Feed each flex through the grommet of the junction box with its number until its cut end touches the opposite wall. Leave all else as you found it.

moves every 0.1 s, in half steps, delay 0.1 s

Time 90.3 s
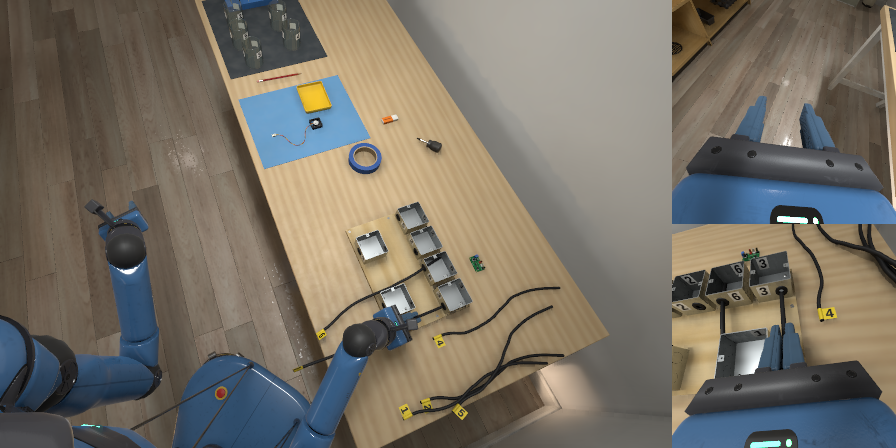C565 R569745299574559533540501408007e492738212 L371721363454557568583500556048e396738261

R509502504
R509502504
R507502504
R505500503
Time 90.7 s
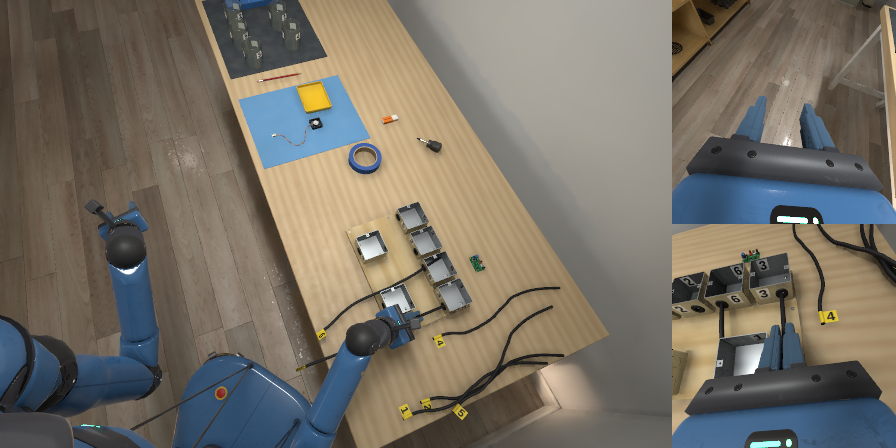C565 R570745300574559533540501408007e493738213 L371721363454557568583500556048e396738261

hold
hold
R502504499
R504508501499500498500
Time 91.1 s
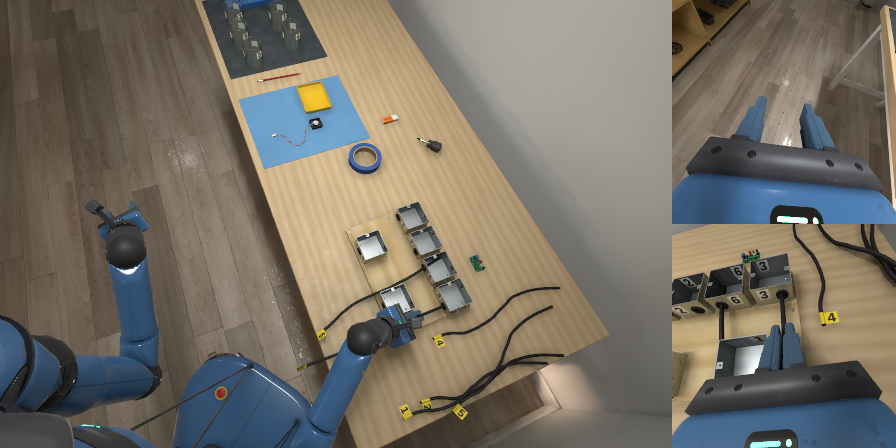C565 R571746300574559533540501408007e493738213 L371721363454557568583500556048e396738261

R509512502
R514514505500498500500
R523510508501496498500
R532504510501496498500
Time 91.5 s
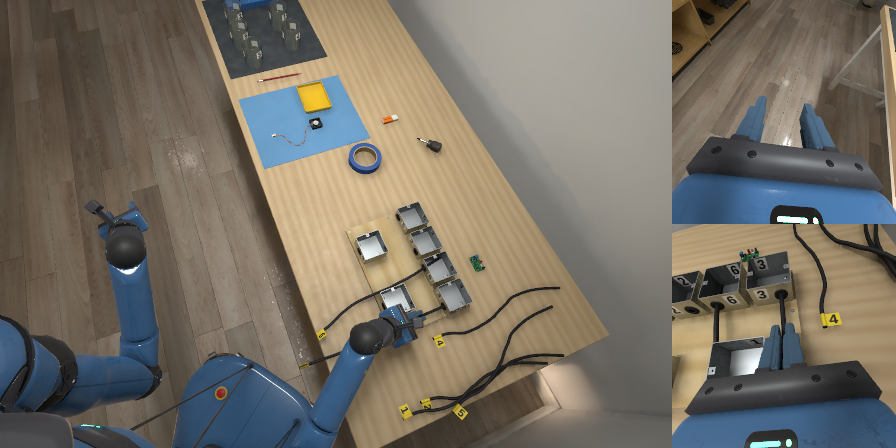C565 R574748301574558534541501409007e494738214 L371721363454557568583500556048e396738261

R535500513501502502500
R532496518498510507500
R530494519496516509500
R526496518497518511500
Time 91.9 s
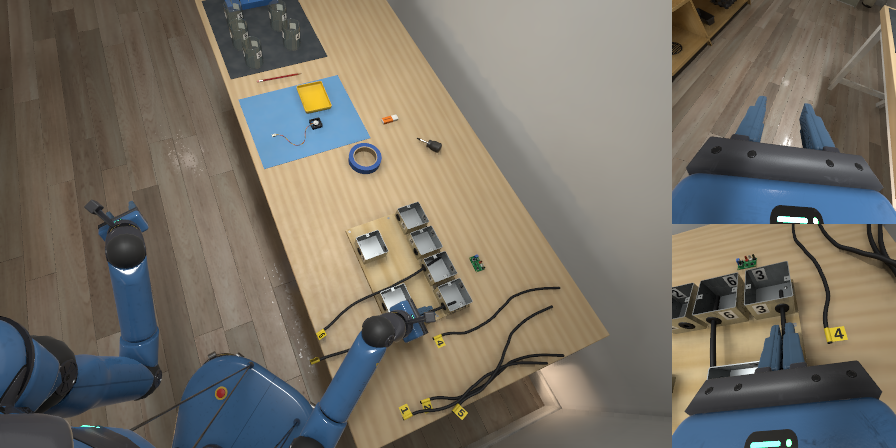C565 R582748305574561529535501406007e499736222 L371721363454557568583500556048e396738261

R520496513498516509500
R514496506498510507500
R507498502
R502498501500502500500
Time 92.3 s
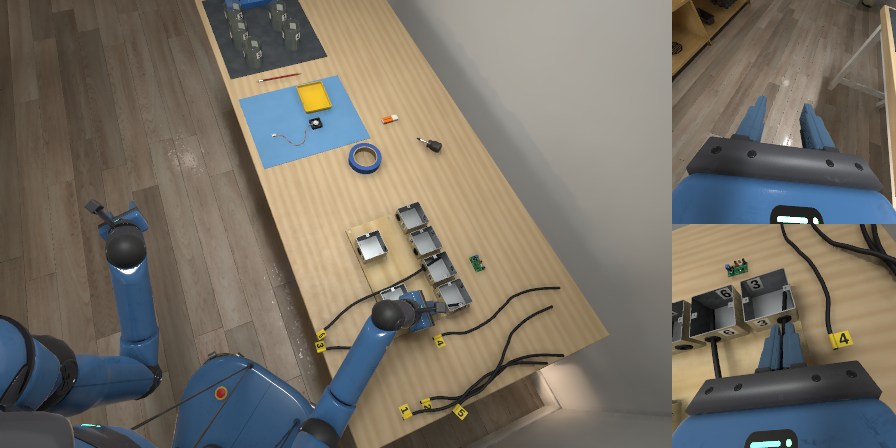C565 R585747307572566522527502404007e503734229 L371721363454557568583500556048e396738261

hold
hold
hold
hold
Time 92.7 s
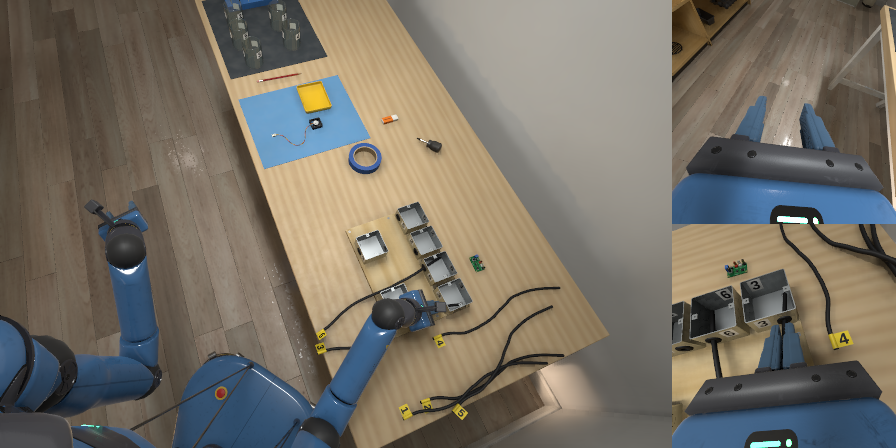C565 R585747307573565521527502404007e503733229 L371721363454557568583500556048e396738261

hold
R508502500501494504509
R517504502502490508500
R517504502
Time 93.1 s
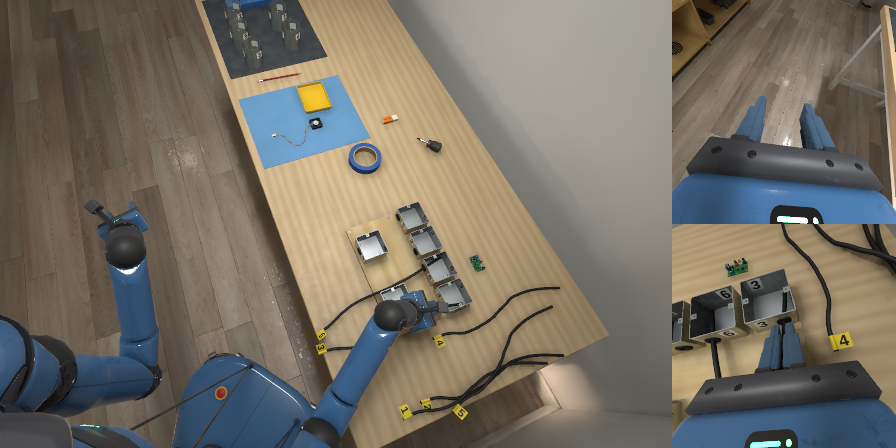C565 R586748307570567524530503405008e504733229 L371721363454557568583500556048e396738261

R513502501501498502509
R507500502
R507500502502500499509
hold
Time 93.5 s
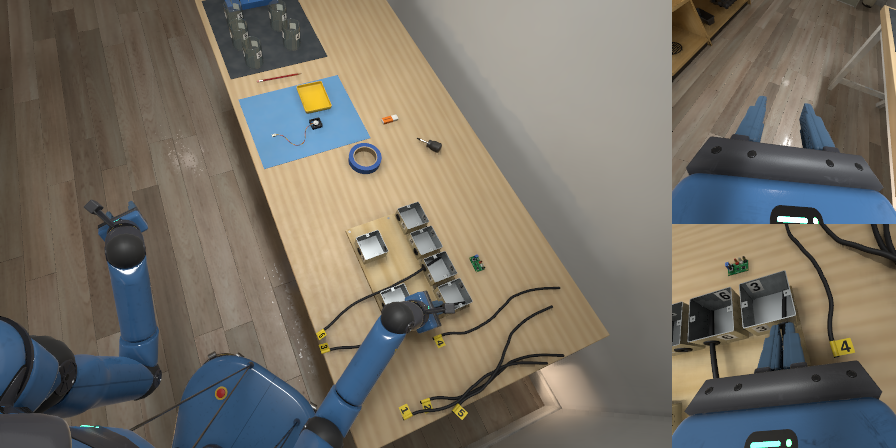C565 R587748307568568526531504405008e505733229 L371721363454557568583500556048e396738261

R506500500499500498522
hold
R500500500
hold
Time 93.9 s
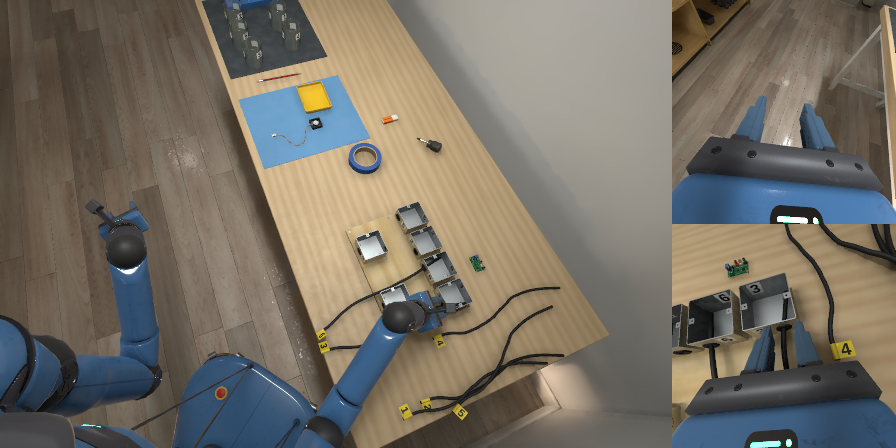C565 R588748307569568525531504405030e505733229 L371721363454557568583500556048e396738261

R498498499500500500504
hold
hold
hold
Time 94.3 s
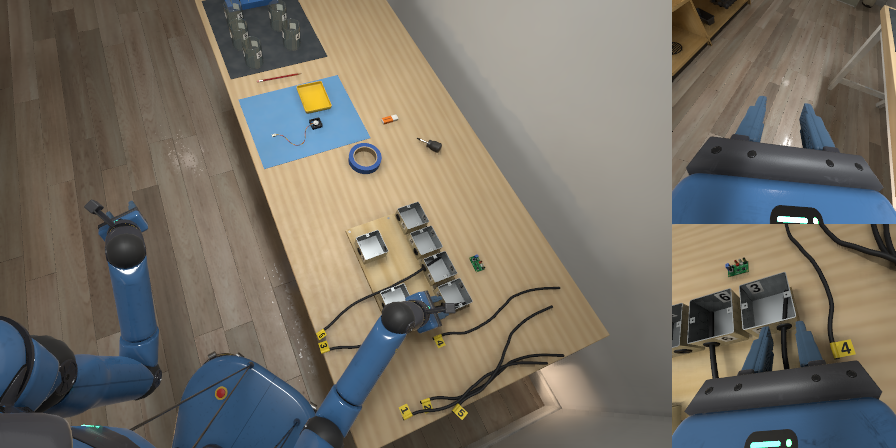C565 R588748307569568525531504405034e505733229 L371721363454557568583500556048e396738261

hold
R502498499
R502494501
R502482501
R504470501
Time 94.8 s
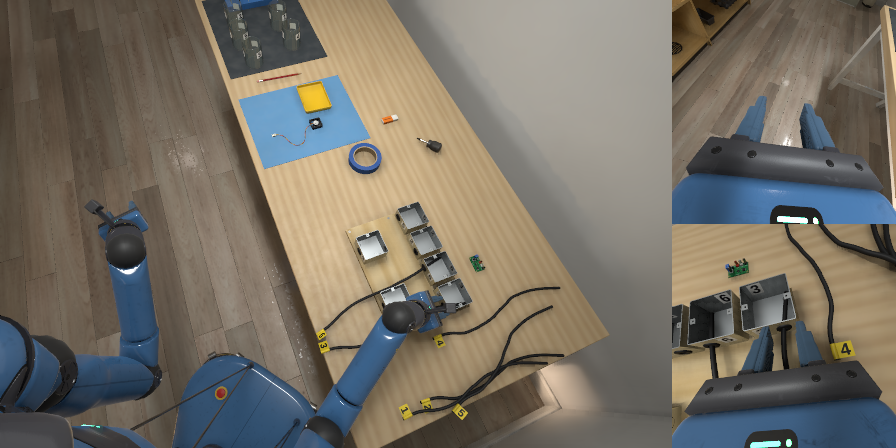C565 R588747307569568525531504405034e506733230 L371721363454557568583500556048e396738261

R509460504
R514456506
R514462506
R511472503
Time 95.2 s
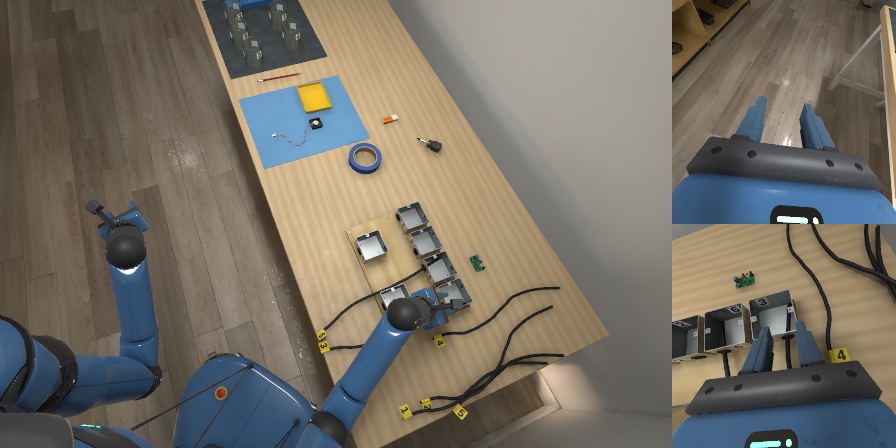C565 R591739308569568525531504405034e509731234 L371721363454557568583500556048e396738261

R505484503
hold
hold
hold
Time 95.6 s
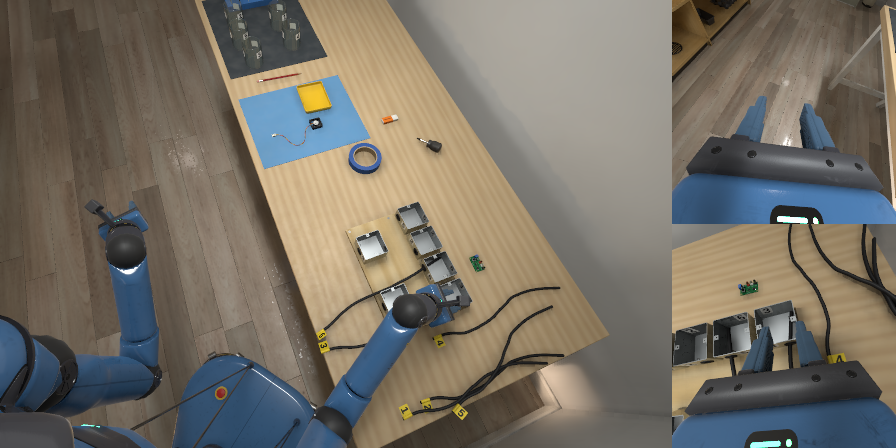C565 R592736309569568525531504405034e510730235 L371721363454557568583500556048e396738261

R504492499
R508486498502500499504
R520480497501500498500
R535480492499500496507
R555480489499500496500
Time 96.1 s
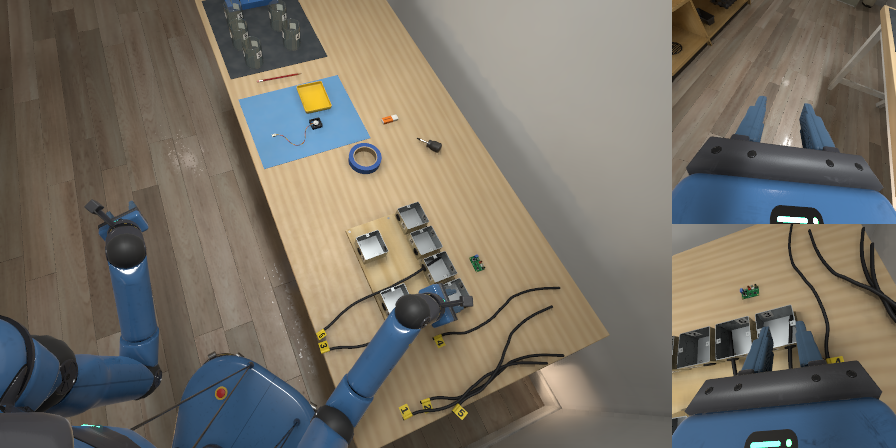C565 R595733308570567526531504405041e512729236 L371721363454557568583500556048e396738261

R571482487501498496503
R587488484500498494500
R595494482500498492500
R597496482500498494500
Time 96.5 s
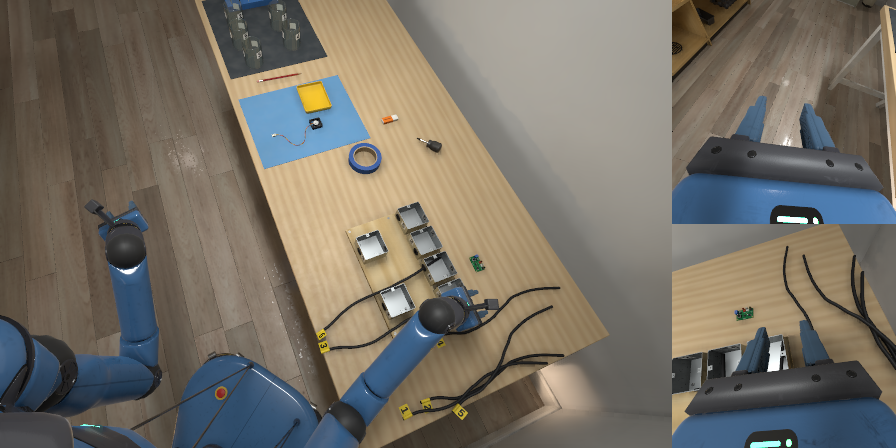C565 R612730305572564526532502405044e521725237 L371721363454557568583500556048e396738261

R597496482500498494504
R599496483502498491500
R597498484502498491500
R592504489500498494500
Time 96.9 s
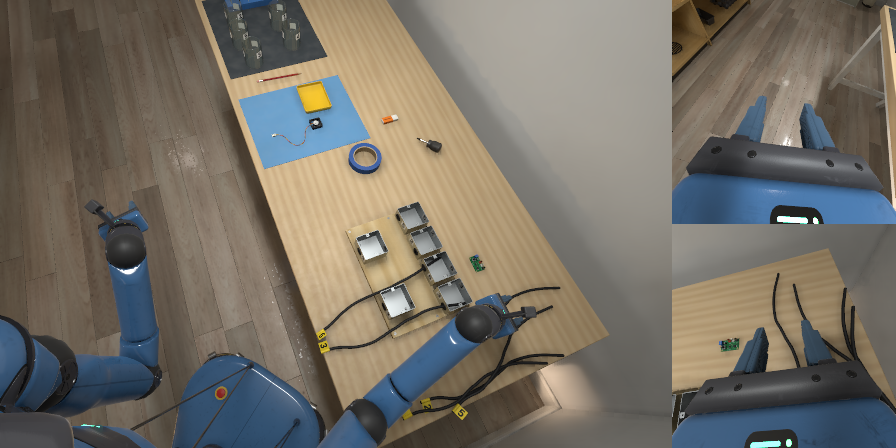C565 R634729301575560528534501406048e532719238 L371721363454557568583500556048e396738261

R586510495500500494500
R570512499501500496500
R554514502
R535512505
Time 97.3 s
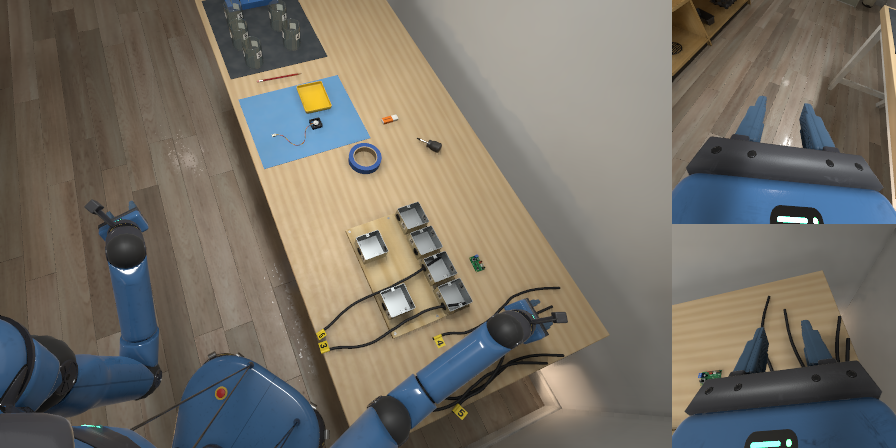C565 R652732300577558528534500406048e542711240 L371721363454557568583500556048e396738261

R518510505
R507506504
hold
hold
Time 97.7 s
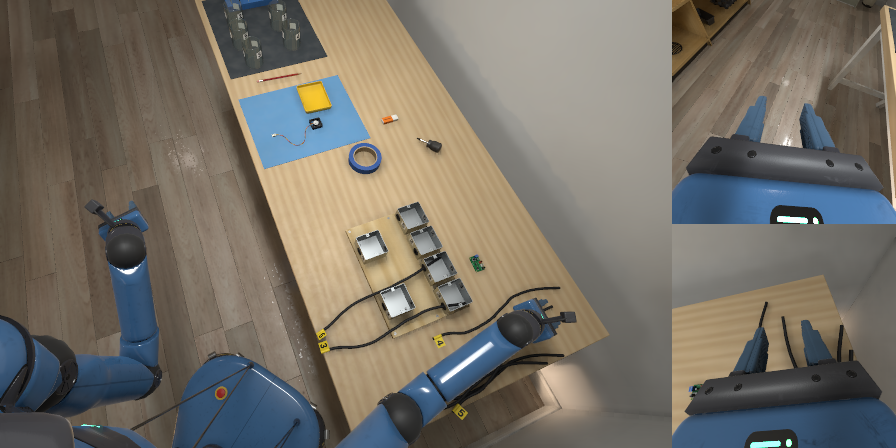C565 R656734301577558528534500406048e544709241 L371721363454557568583500556048e396738261

hold
R500508500499500498489
R500518500499500498477
R498532501
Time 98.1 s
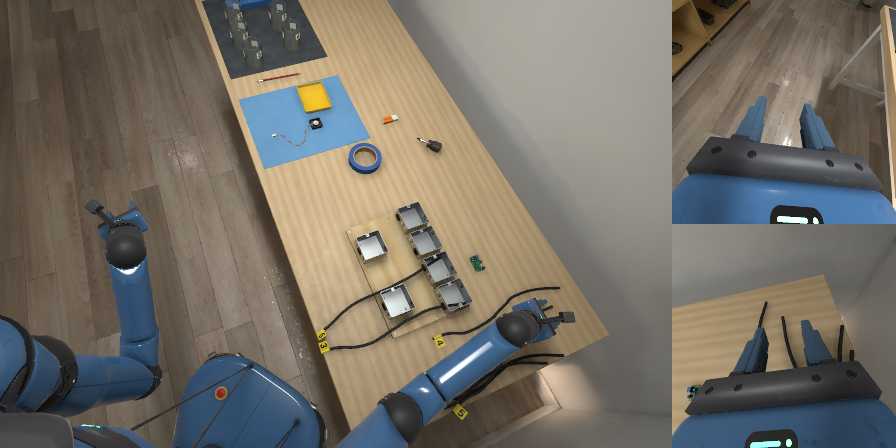C565 R656735301577557528534499406048e544709240 L371721363454557568583500556048e396738261

R496544501500500500474
R496552499
R498552499
R499548498
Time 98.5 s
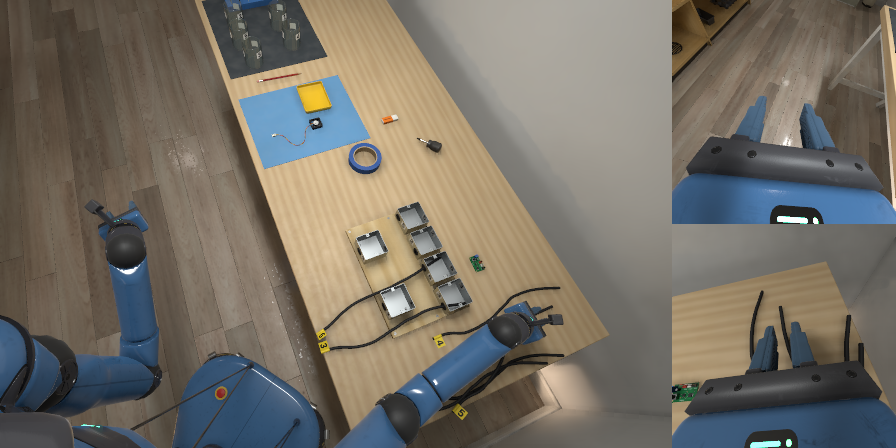C565 R655746301577557528534499406022e543710240 L371721363454557568583500556048e396738261

R500542500
R500530500
R498518501
hold
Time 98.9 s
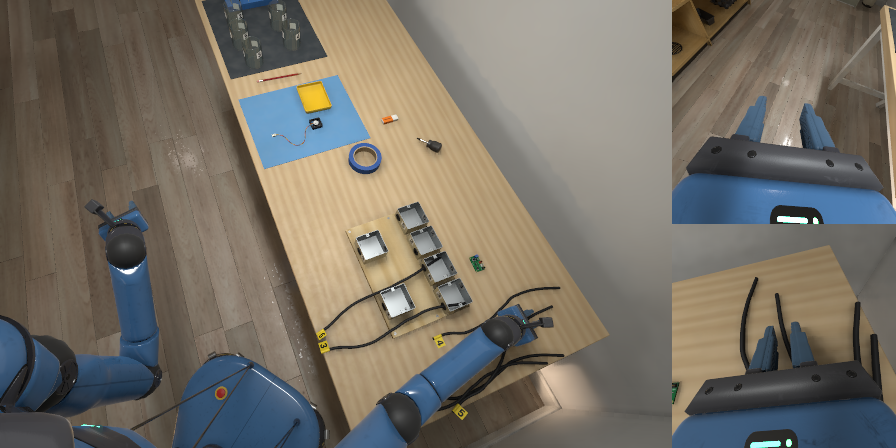C565 R655753301577557528534499406022e544709241 L371721363454557568583500556048e396738261

R499502498
hold
R500500500
hold
R500506500
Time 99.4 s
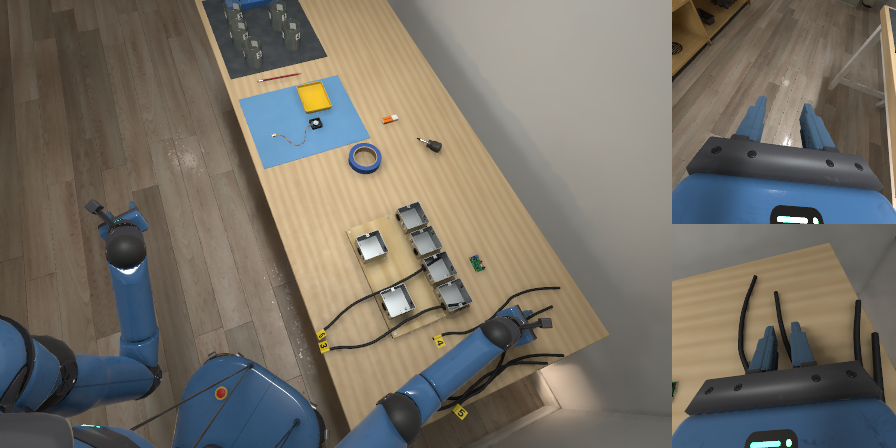C565 R655754301577557528534499406022e544709241 L371721363454557568583500556048e396738261

R502512499
R502514499
R502512499
R500506500
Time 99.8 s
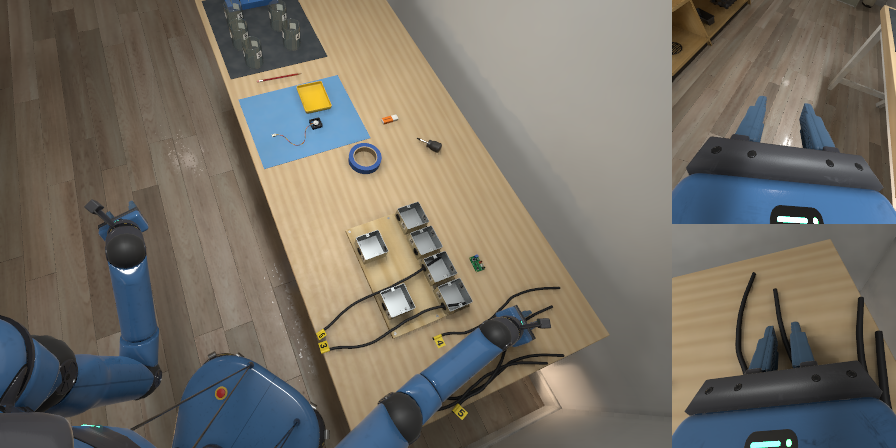C565 R655757301577557528534499406022e544708241 L371721363454557568583500556048e396738261

hold
hold
R500500500500500500478
hold
hold
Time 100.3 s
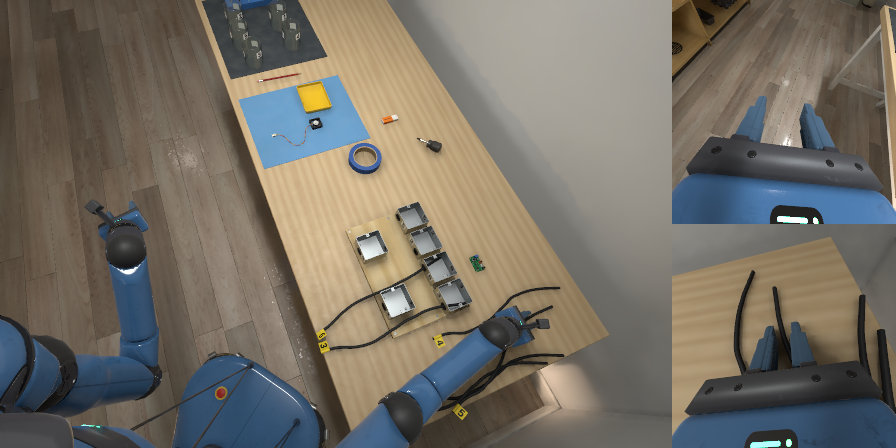C565 R655757301577557528534500406022e544708241 L371721363454557568583500556048e396738261

hold
hold
hold
hold
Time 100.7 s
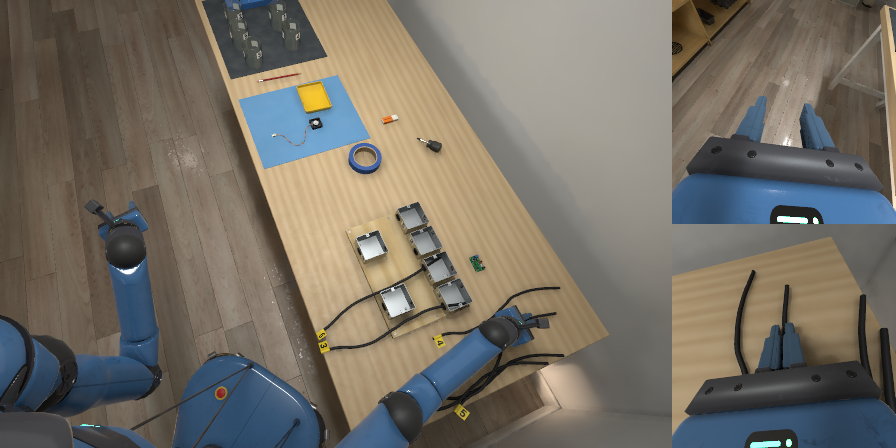C565 R655757301577557528534500406007e544708241 L371721363454557568583500556048e396738261

hold
R500496500
R500490500
R498476501
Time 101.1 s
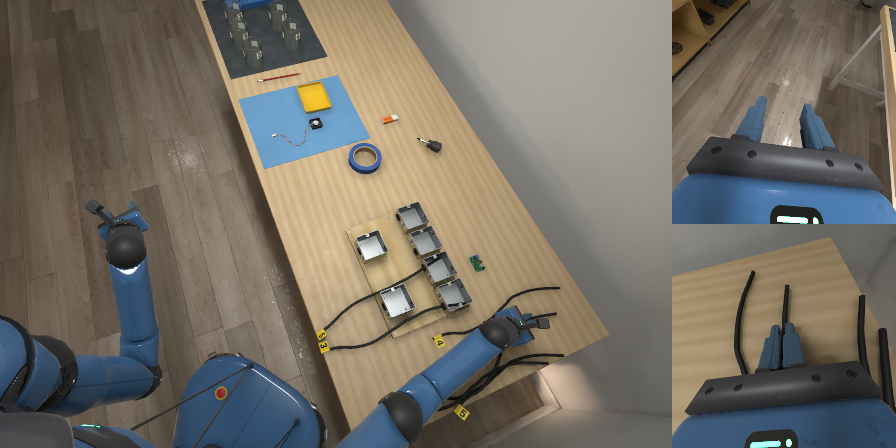C565 R655756301577557528534499406007e544709241 L371721363454557568583500556048e396738261

R496462499
R491446498
R489434497
R484424496
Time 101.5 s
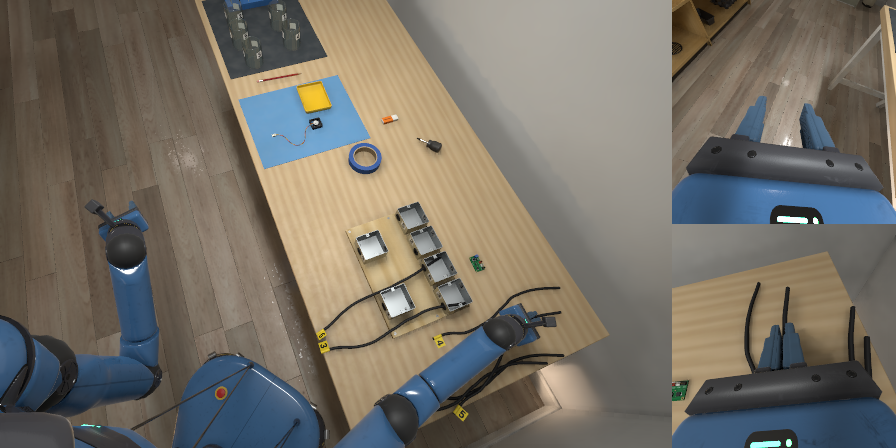C565 R654745300577557528534500406007e542711240 L371721363454557568583500556048e396738261

R479420491
R468418488502502501500
R458418485504504501500
R449420479506504500500
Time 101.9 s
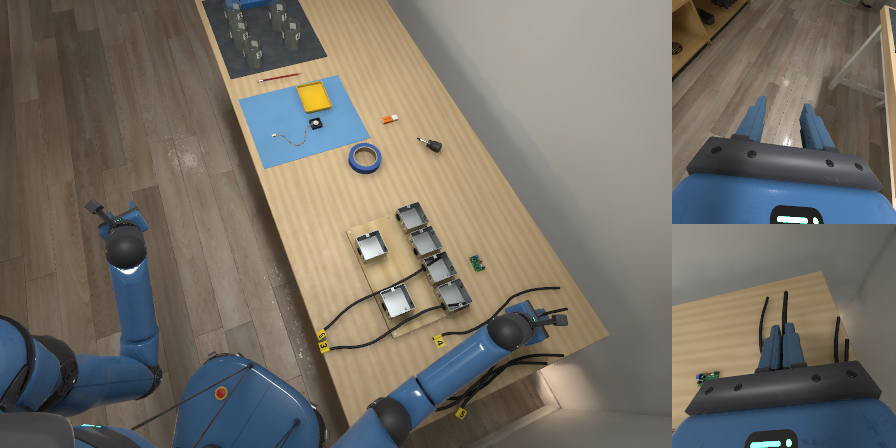C565 R647727298577557528533501406007e538715238 L371721363454557568583500556048e396738261

R439422475507506502500
R435422474507508504500
R433420477509508504500
R438418478509506504500
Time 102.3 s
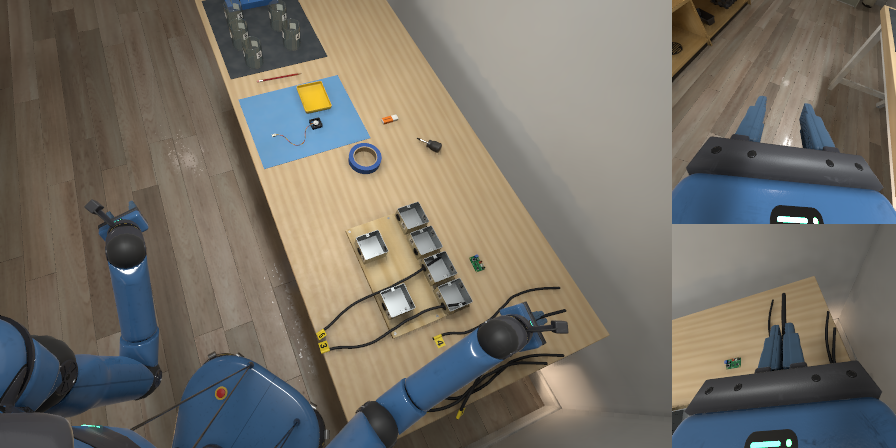C565 R632709293577557528529508405007e533720236 L371721363454557568583500556048e396738261

R444414478507506504500
R453410482507506502500
R461410486505506503500
R470422490505506503500
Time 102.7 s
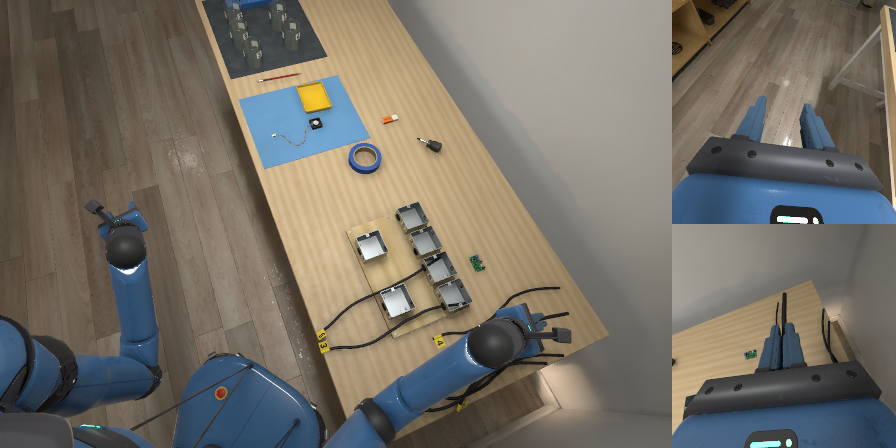C565 R621690289577557528525514404007e534717240 L371721363454557568583500556048e396738261

R479436491505504503500
R488454495
R493470496
R497486497500502500500
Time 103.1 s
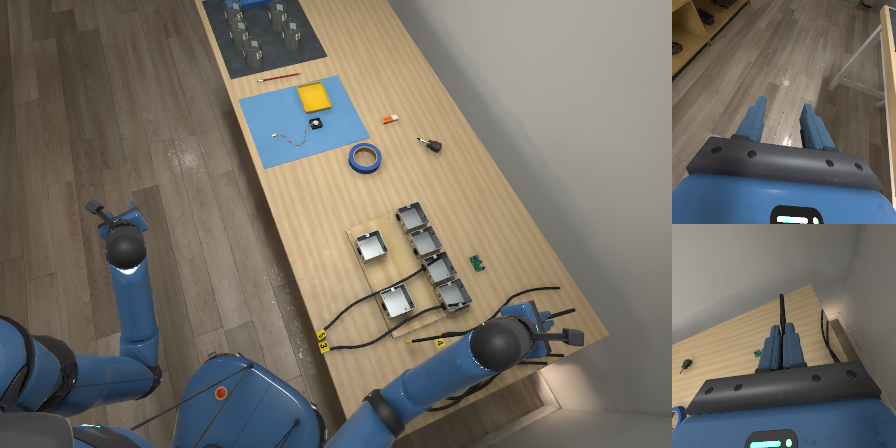C565 R618680287577557528523516404007e538713243 L371721363454557568583500556048e396738261

R500496500
hold
hold
hold
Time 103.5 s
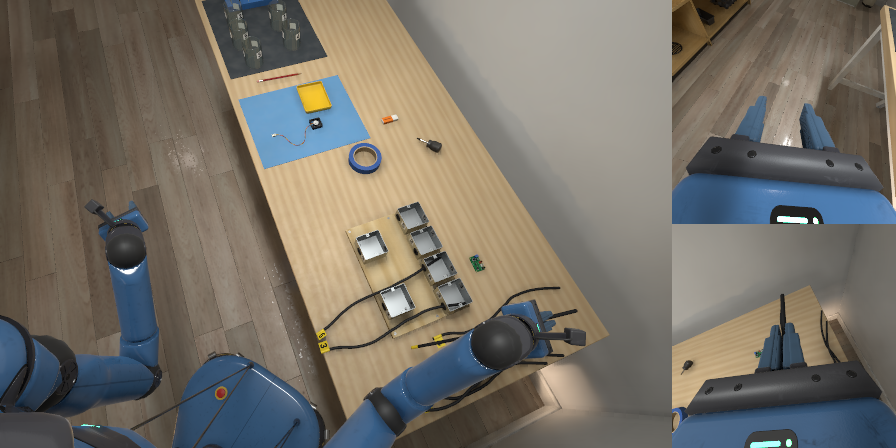C565 R618679287577557528522516404007e538712243 L371721363454557568583500556048e396738261

hold
hold
hold
hold
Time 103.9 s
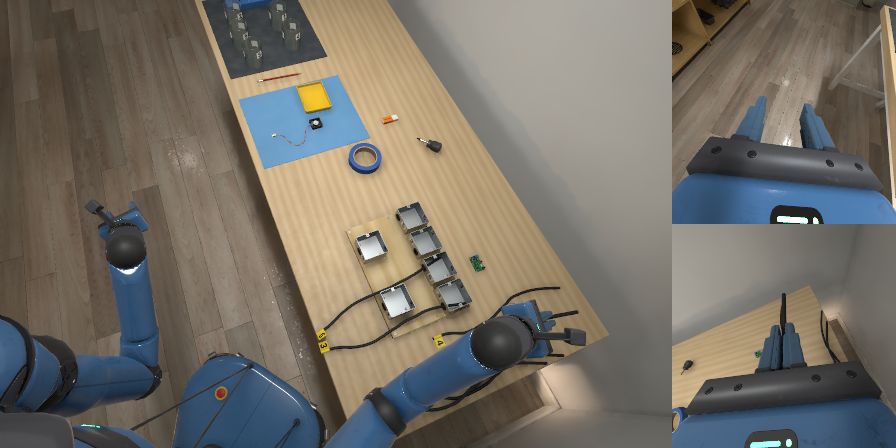C565 R618679287577557528522516404007e538712243 L371721363454557568583500556048e396738261

hold
hold
hold
hold
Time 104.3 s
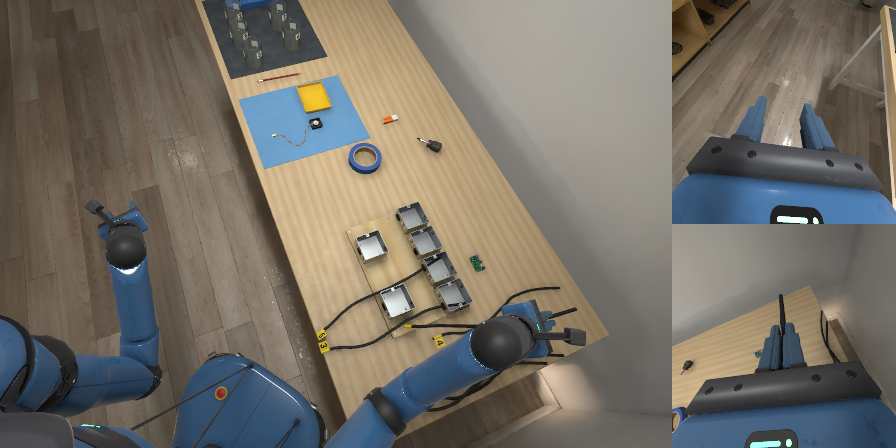C565 R618679287577557528522516404007e538712243 L371721363454557568583500556048e396738261

hold
hold
hold
hold
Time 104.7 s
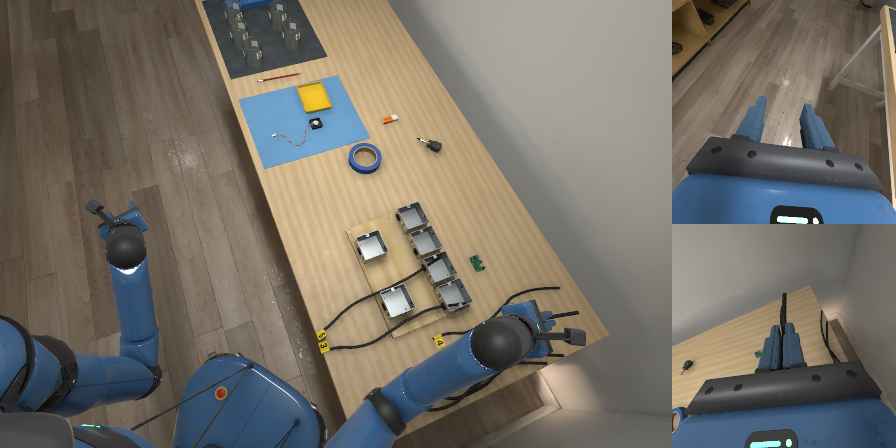C565 R618679287577557528522516404007e538712243 L371721363454557568583500556048e396738261

hold
hold
hold
hold
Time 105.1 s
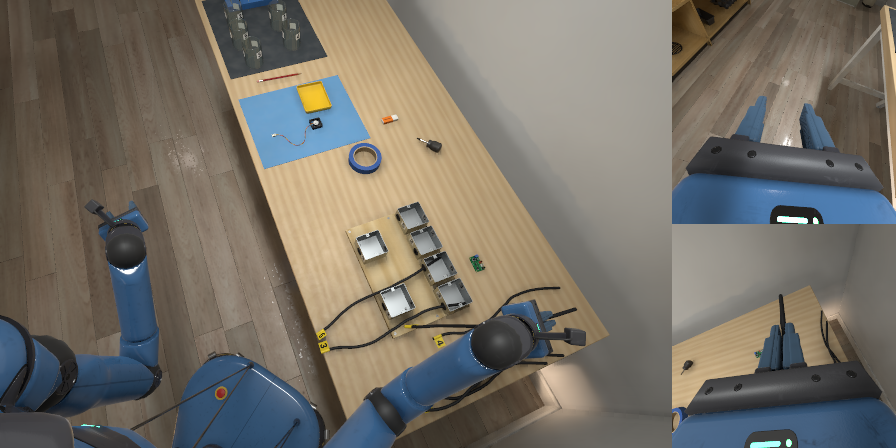C565 R618679287577557528522516404007e538712243 L371721363454557568583500556048e396738261

hold
hold
hold
hold
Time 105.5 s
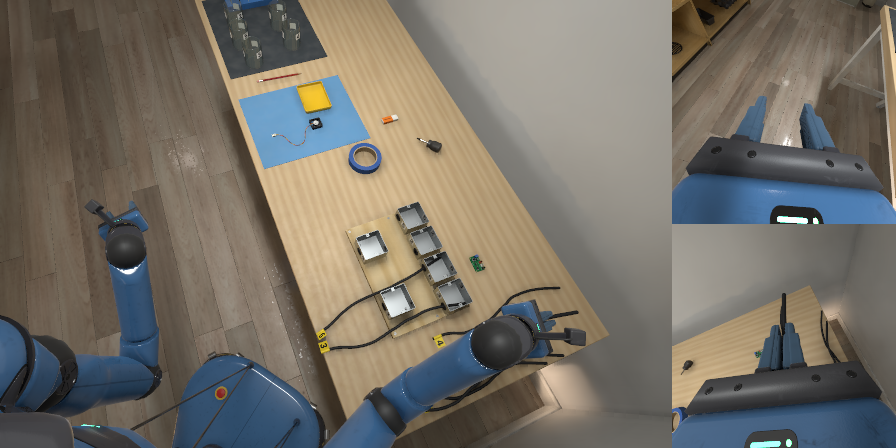C565 R618679287577557528522516404007e538712243 L371721363454557568583500556048e396738261

hold
hold
hold
hold
